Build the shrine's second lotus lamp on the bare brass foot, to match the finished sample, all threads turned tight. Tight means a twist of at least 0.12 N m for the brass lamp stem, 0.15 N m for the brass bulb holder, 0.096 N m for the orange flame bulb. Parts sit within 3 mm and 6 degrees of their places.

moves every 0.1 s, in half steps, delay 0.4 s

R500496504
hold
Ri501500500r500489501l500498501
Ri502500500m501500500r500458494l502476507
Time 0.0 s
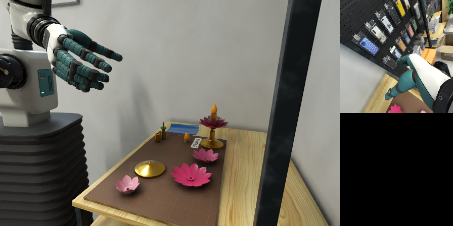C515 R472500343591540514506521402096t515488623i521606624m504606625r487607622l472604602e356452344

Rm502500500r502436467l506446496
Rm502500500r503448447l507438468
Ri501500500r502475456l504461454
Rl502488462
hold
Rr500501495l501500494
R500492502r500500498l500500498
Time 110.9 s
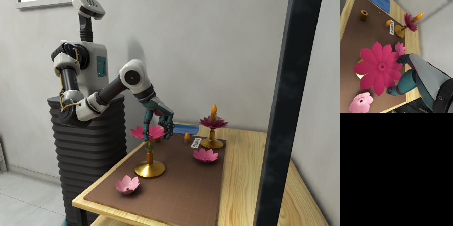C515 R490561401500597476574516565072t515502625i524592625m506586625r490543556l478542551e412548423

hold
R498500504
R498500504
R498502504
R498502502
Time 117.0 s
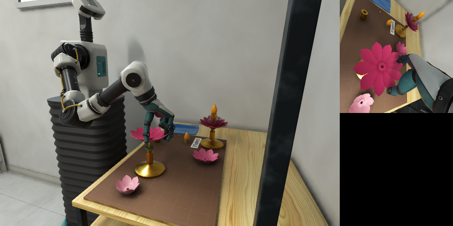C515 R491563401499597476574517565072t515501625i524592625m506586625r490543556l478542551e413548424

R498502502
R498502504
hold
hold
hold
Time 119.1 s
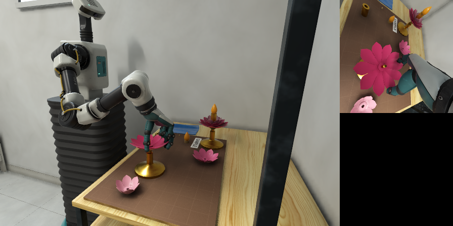C515 R491570401499597476574517565072t515501624i524592625m506586625r490543556l478542551e411551426

Rt500488498i499511499m500519500r500497503l501498505
Rt500492498i499507499m500515500r500498506l500499504
Rt500497499i500504499r500499504l501498504
Rr500500503l500499504
Rr500500502l501499504
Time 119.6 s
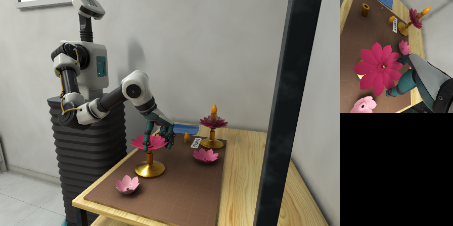C515 R491570401499597476574517565096t515489623i524603625m506602625r490541558l478540553e411551426

Rr500500502l500501503
Rr500500502l501500502
Rr500500502l500500501
Rr500500502
Rr500500502
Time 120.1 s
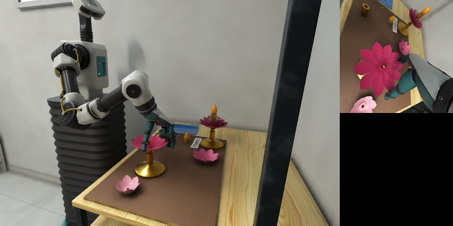C515 R491570401499597476574517565096t515488623i524606624m506606625r490540563l479539559e411551426

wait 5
R498494502
hold
R500490502
R500490504
R500488504
R498488504
R498484502
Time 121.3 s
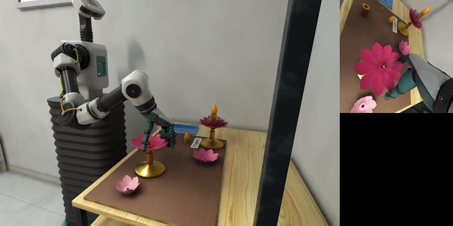C515 R491570401499597476574517565096t515488623i524606624m506606625r490540566l478539559e411551425

R498482502
R498480502
R498480502
R498482502
hold
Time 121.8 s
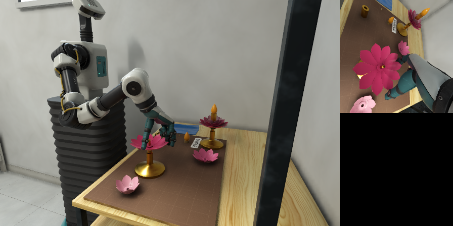C515 R491568401499597476574517565096t515488623i524606624m506606625r490540566l478539559e412550425

hold
hold
hold
hold
hold
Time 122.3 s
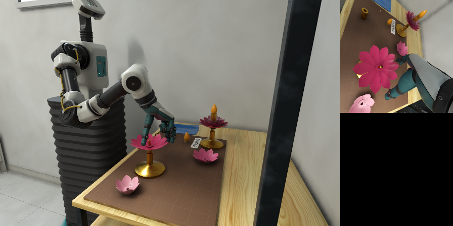C515 R491565401499597476574517565096t515488623i524606624m506606625r490540566l478539559e412549424

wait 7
R500478504500500498500t500502501i500498501m500498500
R504462506498498496500
R526460515494496486500
R549474529489494476500
R567490539485494468500
R573500542483492464500
R581510544483490466500
R587516546483488468500
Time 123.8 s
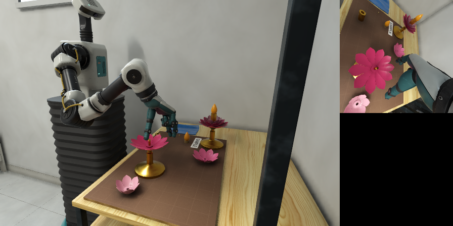C515 R496559403507596473574513566096t515490624i524604625m506605625r490540566l478539559e415549426

R593522548487488472500
R597528550490488478500
R599532548496486486500
R599534546500486496500
R591540542504488504500
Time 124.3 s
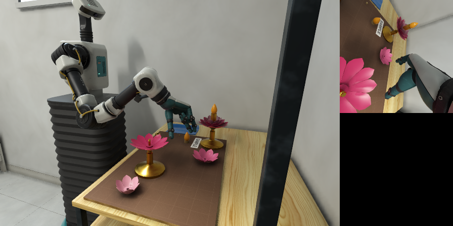C515 R517562413535586463570502571096t515490624i524604625m506605625r490540566l478539559e423555441

R577546536506490508500
R551552527506494508500
R526550513504496504500
R506534506
hold
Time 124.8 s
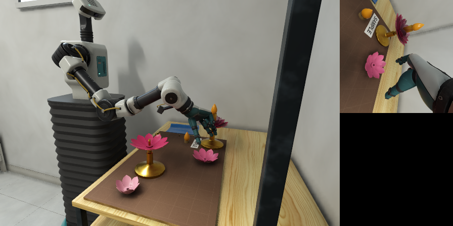C515 R541572424540586468562500578096t515490624i524604625m506605625r490540566l478539559e440547453

hold
hold
hold
R500512504
R500528504500502500500
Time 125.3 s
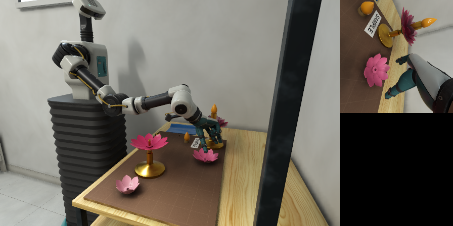C515 R544579425539587470561500579096t515490624i524604625m506605625r490540566l478539559e442545454

R498548504
R498552502
R498544502
R498526502
R498510504
hold
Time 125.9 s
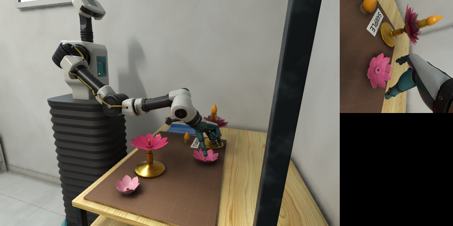C515 R544586425539587470562500579096t515490624i524604625m506605625r490540566l478539559e442545455

hold
R498496502
hold
Rt500513501i500489500m500488500
hold
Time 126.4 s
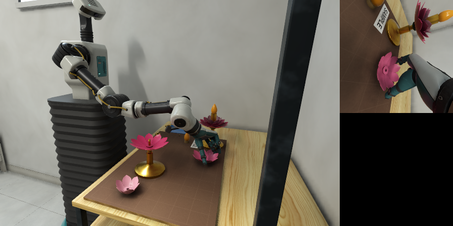C515 R544592426539587470562500579096t515490624i524604625m506605625r490540566l478539559e442545455

Ri500489499m500488500
Ri500490500m500488500
Rt500493499i500493500m500499500
Rt499496499i500499500m500499500
Rt500504502i499500500m500501500r500500498l501501498
Rt500510502i499495500m500493500r500500497
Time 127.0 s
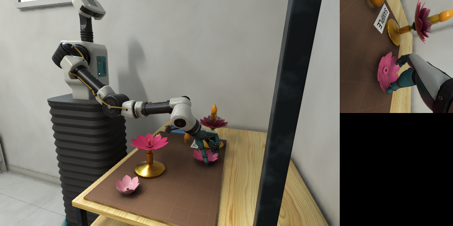C515 R544592425539587470562500579075t515501626i524591625m506592625r490540566l478539559e442545455

R498492502t500511501l501501497
R498488502i500493500r500500497
R498478502i500495500m500496499r500500497l500500498
R498470502t500510500i500494500m500496499l500500498
R498458502t501510500i500493500r500500497l500500498
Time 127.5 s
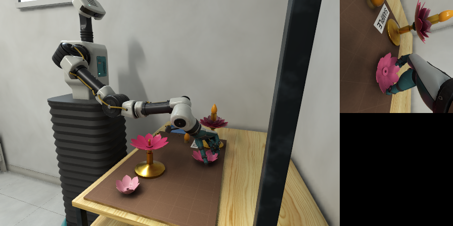C515 R544592425539587470562500579074t515498626i523587625m506588625r490540563l479540557e442545455

R498452502i500492500m500498500l500501498
R498456502t501511501i499491500m500497500r500501497l500501498
R498474502
Rl500501498
Rr499501498
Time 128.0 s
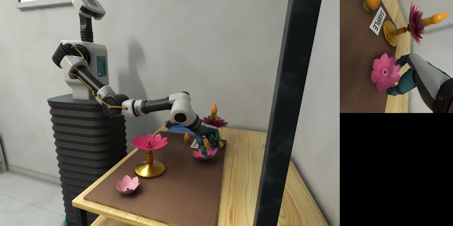C515 R544585425539587470562500579071t514500625i524587625m506586625r490540559l479540554e442545454

hold
R498492502
R494474502500500502500t502511501r500502499l500500499
R486454498502502504500
R470436493504504506500
R454430487506506508500
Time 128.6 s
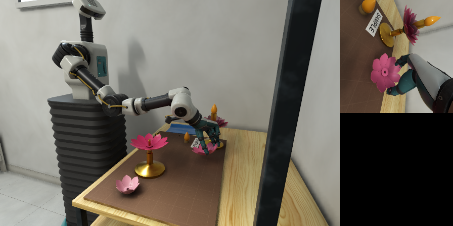C515 R544582425539587470562500579071t514500625i524587625m506585625r490542556l478542551e442545454

R438428481506506510500
R428430478506508510500
R417436474508508512500
R411440472508510512500
R407446470510510512500
